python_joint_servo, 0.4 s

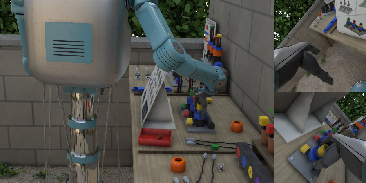R joints -50 22 44 93 88 -55 -78, 97 -510 71, 0 0 -100, 95 30 0, 55, tips 15 11 125, 22 81 125, 4 81 126. L joints 6 4 -65 102 -28 -84 65, 281 -34 94, 0 0 -100, -100 0 0, 96, tips 15 12 123, 21 -106 124, 4 -106 125. Torso joints 520. Base. Camera -1495 -415 670, 94 11 -31, 13 -99 2
right.servo_j([-0.867, 0.378, 0.773, 1.629, 1.542, -0.964, -1.366])
right.gripper.move(0.055)
right.move_thumb(0.015, 0.011, 0.125)
right.move_index(0.022, 0.081, 0.125)
right.move_middle(0.004, 0.081, 0.126)
left.servo_j([0.096, 0.066, -1.140, 1.772, -0.488, -1.468, 1.135])
left.gripper.move(0.096)
left.move_thumb(0.015, 0.012, 0.123)
left.move_index(0.021, -0.106, 0.124)
left.move_middle(0.004, -0.106, 0.125)
torso.move(0.520)
base.move(0.000, 0.000, 0.000)

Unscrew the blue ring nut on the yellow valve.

right.servo_j([-0.786, 0.632, 0.649, 1.425, 1.654, -1.301, -1.910])
right.gripper.move(0.036)
right.move_thumb(0.018, 0.053, 0.113)
right.move_index(0.020, 0.054, 0.119)
right.move_middle(0.005, 0.066, 0.122)
left.servo_j([0.096, 0.067, -1.139, 1.772, -0.487, -1.468, 1.135])
